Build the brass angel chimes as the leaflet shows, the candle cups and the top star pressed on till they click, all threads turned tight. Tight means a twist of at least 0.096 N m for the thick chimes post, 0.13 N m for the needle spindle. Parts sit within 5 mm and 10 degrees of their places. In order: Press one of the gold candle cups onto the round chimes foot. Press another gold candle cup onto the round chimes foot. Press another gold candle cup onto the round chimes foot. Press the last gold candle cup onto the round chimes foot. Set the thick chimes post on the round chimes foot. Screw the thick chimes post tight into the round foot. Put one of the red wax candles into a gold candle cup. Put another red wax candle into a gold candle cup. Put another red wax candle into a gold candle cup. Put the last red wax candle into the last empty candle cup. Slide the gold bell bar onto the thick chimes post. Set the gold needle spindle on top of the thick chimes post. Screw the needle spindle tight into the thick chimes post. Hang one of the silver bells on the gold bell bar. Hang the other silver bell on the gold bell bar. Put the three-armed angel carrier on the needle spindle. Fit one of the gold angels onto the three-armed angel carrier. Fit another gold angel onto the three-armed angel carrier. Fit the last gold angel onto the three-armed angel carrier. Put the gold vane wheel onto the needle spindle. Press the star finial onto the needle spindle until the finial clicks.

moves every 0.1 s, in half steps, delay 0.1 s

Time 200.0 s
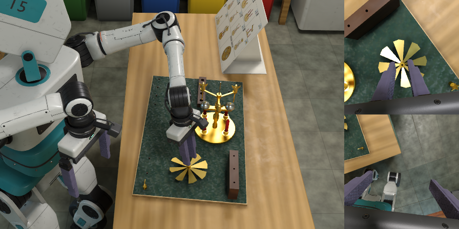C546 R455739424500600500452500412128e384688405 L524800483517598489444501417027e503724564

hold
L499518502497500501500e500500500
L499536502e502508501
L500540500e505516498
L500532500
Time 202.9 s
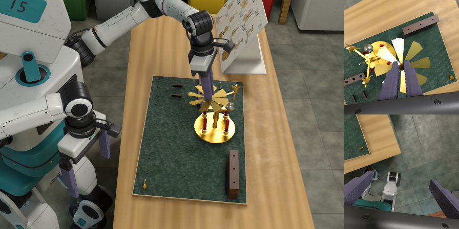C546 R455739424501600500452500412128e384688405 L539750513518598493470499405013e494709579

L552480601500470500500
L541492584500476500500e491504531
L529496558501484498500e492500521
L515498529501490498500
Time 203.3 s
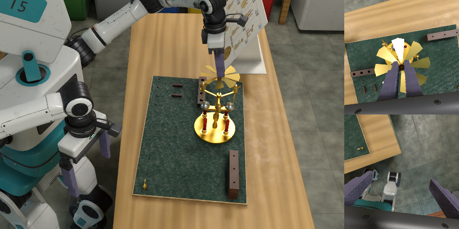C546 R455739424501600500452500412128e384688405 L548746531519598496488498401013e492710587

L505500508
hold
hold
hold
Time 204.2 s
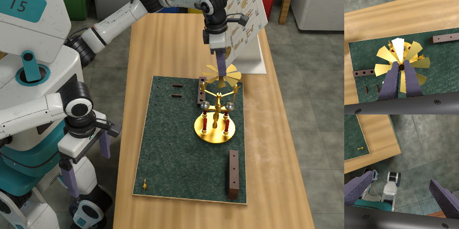C546 R455739424500600500452500412128e384688405 L550749535520598498491500400013e491711589

L500530500
L500534500
L500536500
L500536500
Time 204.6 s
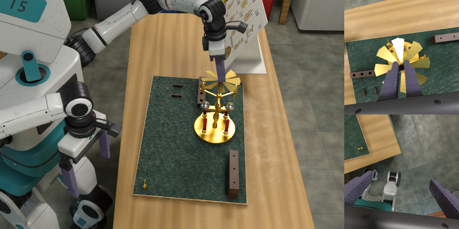C546 R455739424500600500452500412128e384688405 L550755535520598498492499400013e492714591

L500536500
L500532500
L500518500
hold
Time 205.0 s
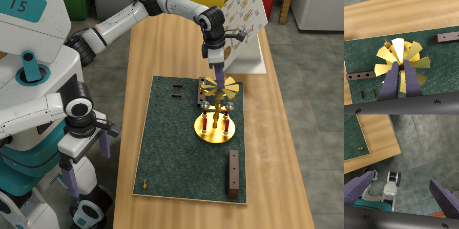C546 R455739424500600500452500412128e384688405 L550763535520598498492499400013e492717593

hold
hold
L500502500
L500500500500500500512
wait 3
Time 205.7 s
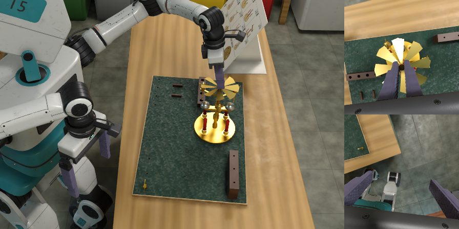C546 R455739424500600500452500412128e384688405 L550763535520598498492499400019e492718594

hold
hold
L500496500
L498474499
L494452493500504500495
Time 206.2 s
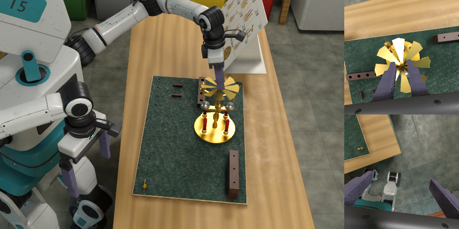C546 R455739424501600500452500412128e384688405 L550762535520598498492499400025e492717594

L470456465504522501500e498472476
L443476436509542504500e501472468
L426496419511554506500e505480463
L420510412510558508500e508486460
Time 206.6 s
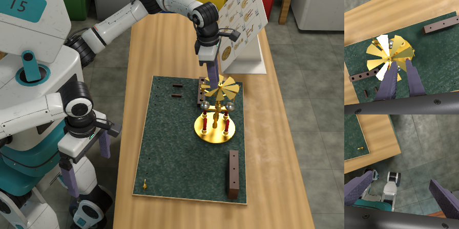C546 R455739424500600500452500412128e384688405 L542754525518598498471503404020e492712589

L419524414510558508500
L419532414508556507500
L423542415506554507500
L426550419506554507500
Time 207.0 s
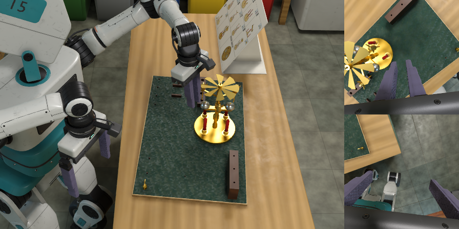C546 R455739424500600500452500412128e384688405 L524760507513599499433507426020e495710579

L430562425505552508500
L433570428504548508500e516512446
L436576431502544505500
L439580434502544505500
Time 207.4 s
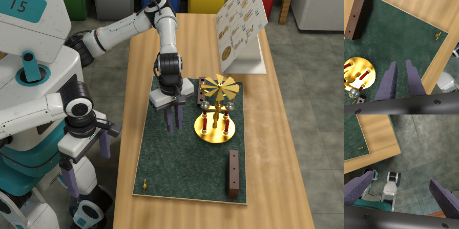C546 R455739424500600500452500412128e384688405 L509774491507600499410506457020e498712567

L441582435502544507500
L442584438502542507500
L444582438500540504500
L447576442500538504500
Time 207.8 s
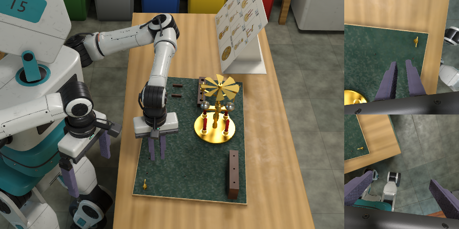C546 R455739424500600500452500412128e384688405 L495792477503600500401503488020e501719553

L457560454500530504500
L471544468499520504500
L487522484499510502500
L495506496
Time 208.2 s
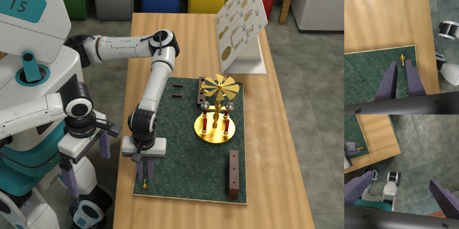C546 R455739424500600500452500412128e384688405 L487804468500600501400500508020e502726541

L500500500
hold
L500502500
L500520500497502501500
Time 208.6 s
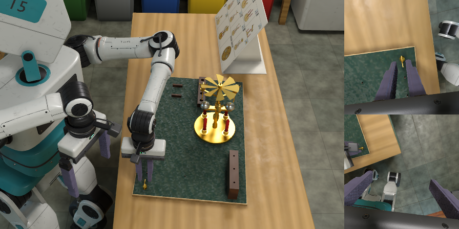C546 R455739424500600500452500412128e384688405 L487804468500600500400500509020e502726540

L499538502e503512499
L499540502
L498532499
L498518499
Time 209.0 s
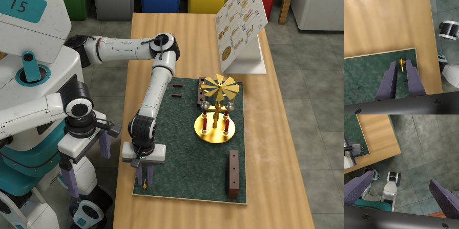C546 R455739424500600500452500412128e384688405 L487811468500600499400500510020e502729540

L500506500
hold
L500500500500500500480
hold
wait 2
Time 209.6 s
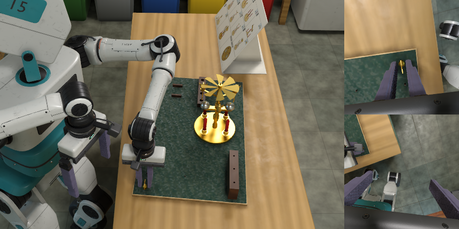C546 R455739424501600500452500412128e384688405 L487813468500600499400500510019e502730540

hold
hold
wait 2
L502472501
L503440503500502500500
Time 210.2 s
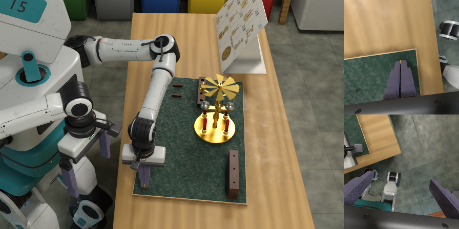C546 R455739424500600500452500412128e384688405 L487813468500600499400500510001e502730540

L512410513500508500500
L522394526500516500500
L538392540502526501500
L551400553502536501500
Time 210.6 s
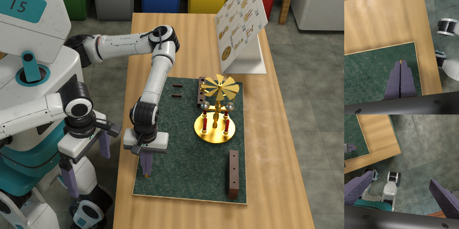C546 R455739424500600500452500412128e384688405 L489795471500600499401500516001e501722545

L558410562500542500500
L562416568500544500500
L563418571502546501500e492482555
L565422571503548499500e491482548
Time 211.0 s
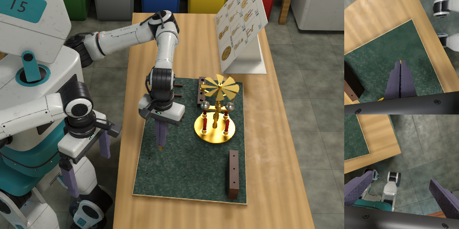C546 R455739424501600500452500412128e384688405 L502775484500600499410500544001e501718559

L569430573503550499500e489484545
L573436579502552501500e481470544
L578446583500556500500e475464544
L581456586501558498500e479476539
